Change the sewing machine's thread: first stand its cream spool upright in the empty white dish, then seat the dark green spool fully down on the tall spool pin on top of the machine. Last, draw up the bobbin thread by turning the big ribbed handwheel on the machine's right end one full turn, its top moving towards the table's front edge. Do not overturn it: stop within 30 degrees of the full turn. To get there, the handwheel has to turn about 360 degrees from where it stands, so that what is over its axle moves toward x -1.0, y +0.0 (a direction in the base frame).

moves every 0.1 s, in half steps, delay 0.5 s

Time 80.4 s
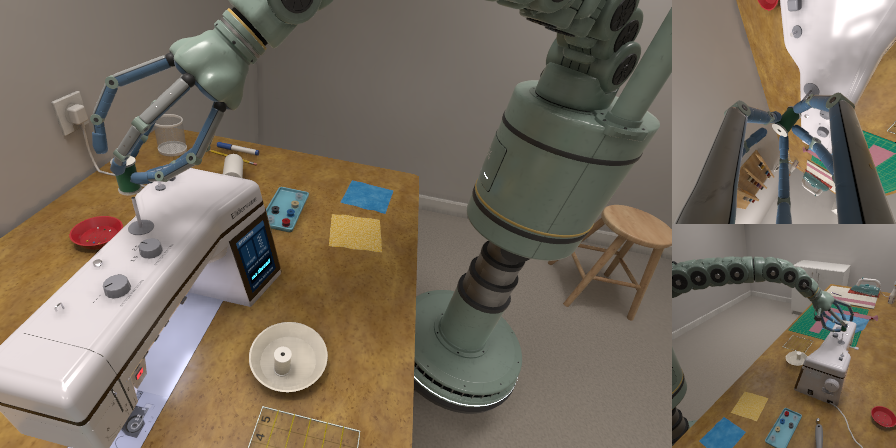C538 R441566357437570468545500411025t500483692i532490691m511515692r488517693l468490691e537503406

R500512500
R500512500
R500510500
R498510499
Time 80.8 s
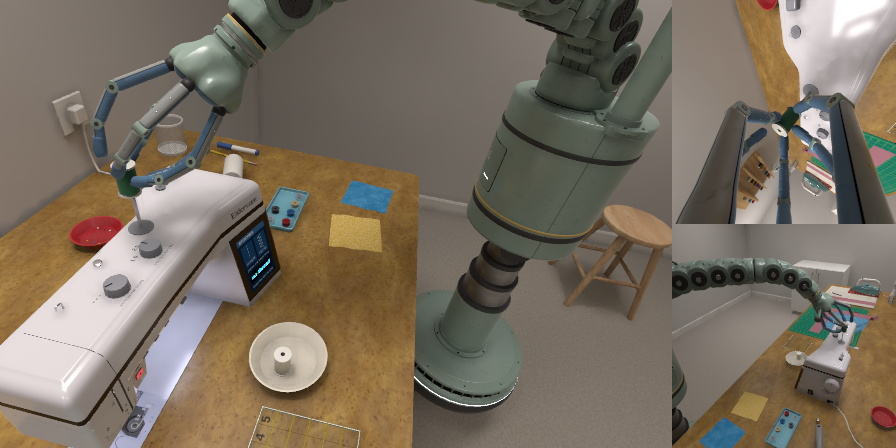C538 R441568357437571468545500411025t500483692i532490691m511515692r488517693l468490691e537505406

R500506500
hold
hold
hold
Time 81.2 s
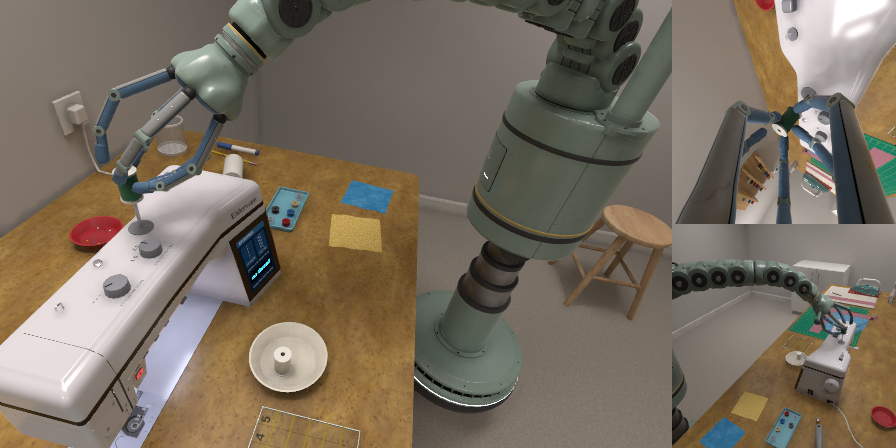C538 R441571358437571468545500411025t500483692i532490691m511515692r488517693l468490691e537506406

R501510498
R501522498
R500530500
R502532501
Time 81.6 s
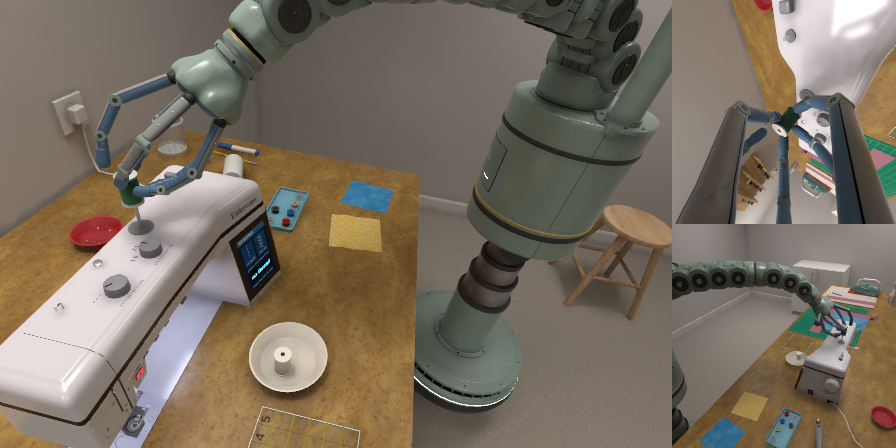C538 R441571358437571468545500411025t500483692i532490691m511515692r488517693l468490691e537506406

R502534501
R500534500
R500528500
R500520500
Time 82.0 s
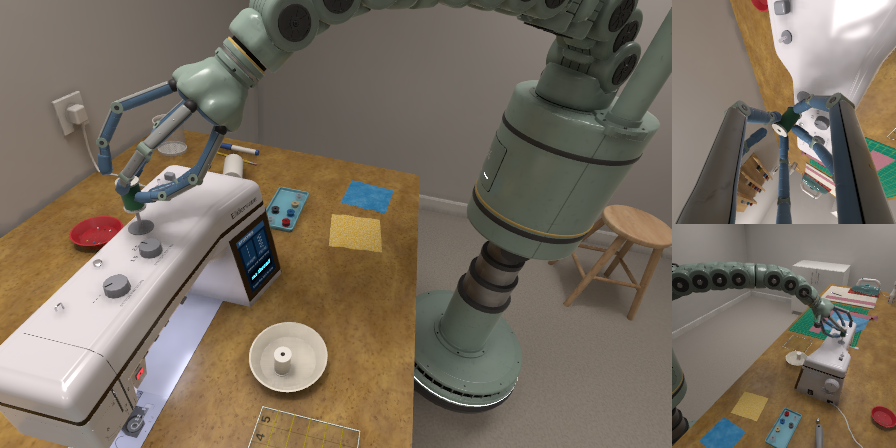C538 R441575358437571468545500411025t500483692i532490691m511515692r488517693l468490691e536508405

hold
R500504500
hold
hold
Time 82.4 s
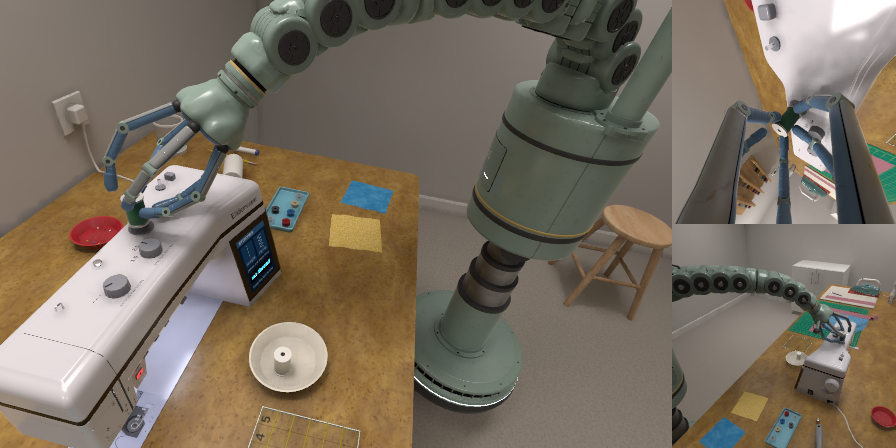C538 R441581358437570468545500411025t500483692i532490691m511515692r488517693l468490691e536512405

Rt500497499m502503499r498503500
Rr498503499
Rt500497499
Rt500497499m503504500r497504500
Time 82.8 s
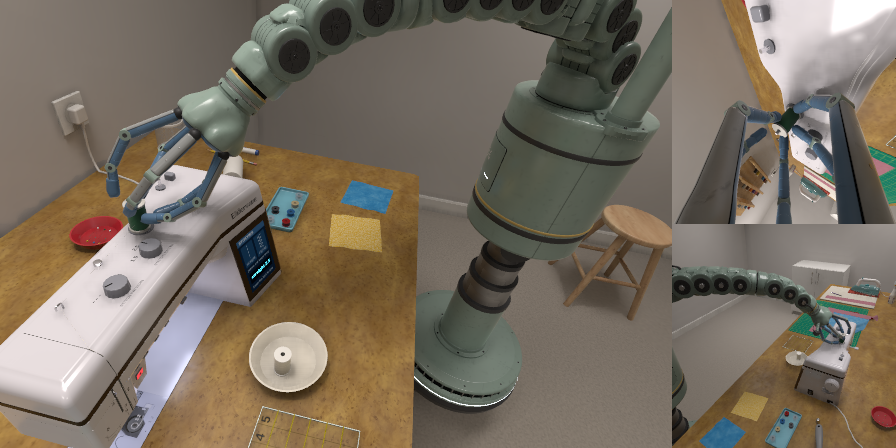C538 R441583358437570468545500411025t500483692i532490691m511515692r488517693l468490691e536513405

Rt500495499m503504500r497504500
Rt500494500m503505500r497504500
Rt500493501m503505500r497503499
Rt500492501m504505501r497504500
Rt500493501m504505501r497504500
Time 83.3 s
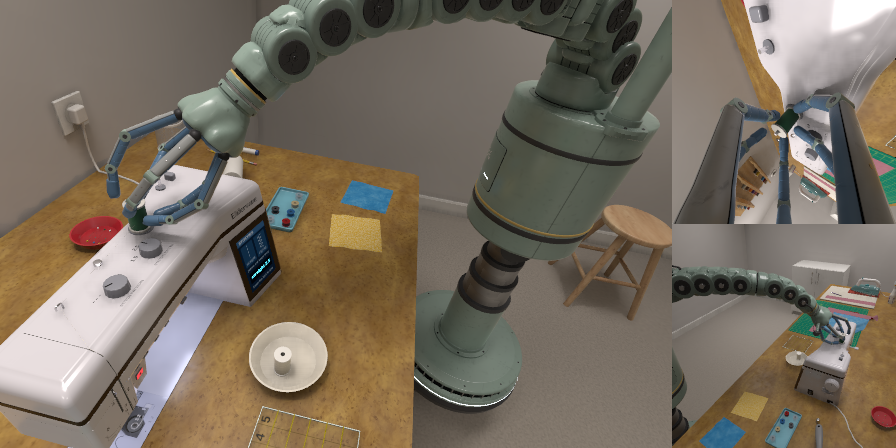C538 R441583358437570468545500411032t500479691i532490691m513518691r486520692l468490691e536513405

Rt500495500
hold
hold
R500480500
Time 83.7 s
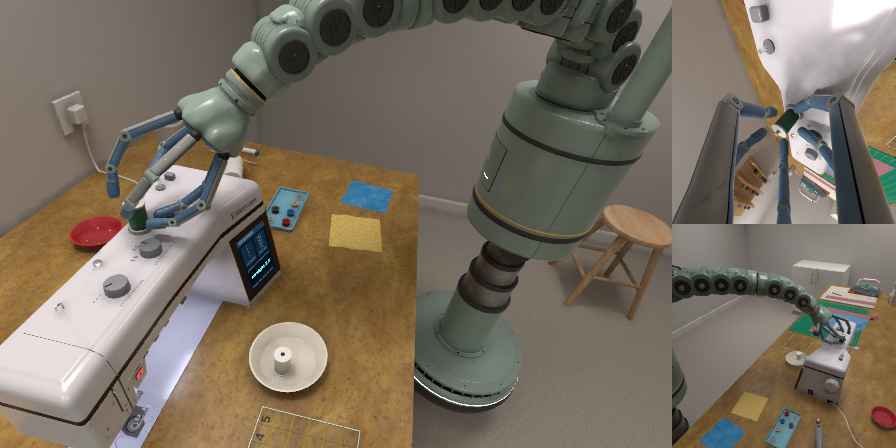C538 R441583358437570468545500411047t500471691i532490691m518524691r482525691l468490691e536513405

R500458500
R500442500
R500440506499500498500
R505446531495502496500
R513458560489506495500
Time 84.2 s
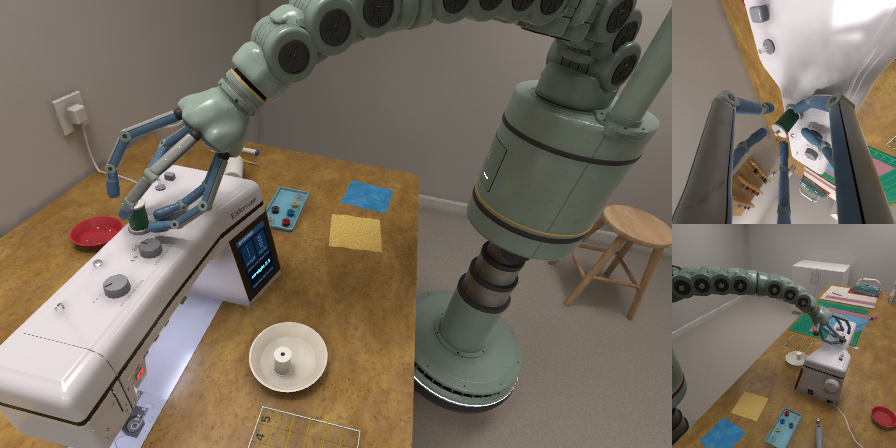C538 R441583358437571468545500411055t500466691i532490691m520528692r480528692l468490691e536512405

R521478584484506491500
R521492598480508490500
R520498606477508487500
R525500604475508484500
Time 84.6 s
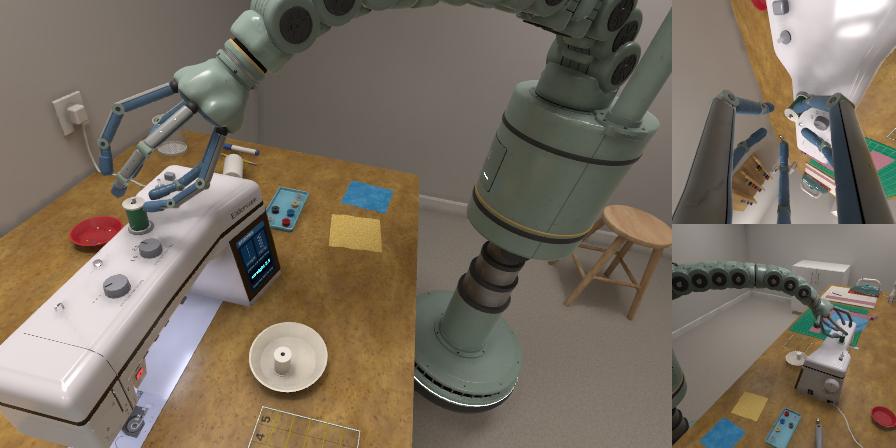C538 R441571358437570467545499411055t500466691i532490691m520528692r480528692l468490691e537502408

R523502603475508484500
R521502603475508484500e513502604
R524514601476508482500e511514602
R527532604474510482500
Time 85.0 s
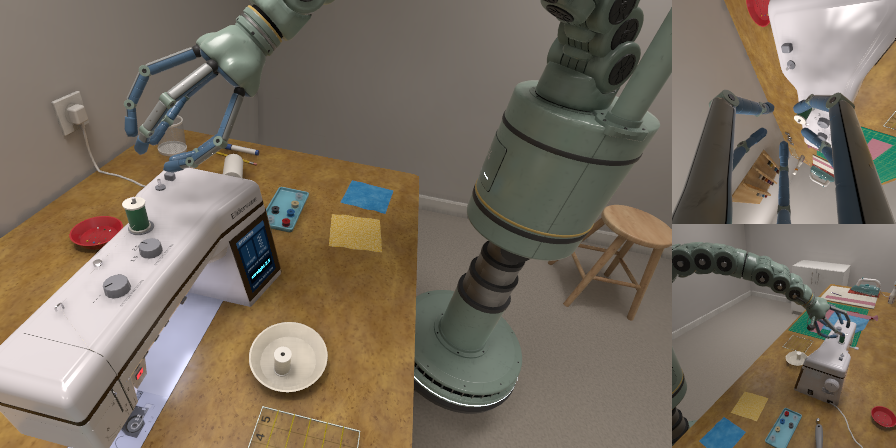C538 R446567377438569462539485409055t500466691i532490691m520528692r480528692l468490691e539489426

R522546601474510482500
R519560583476508482500
R512582564480506484500
R506594550482506484500
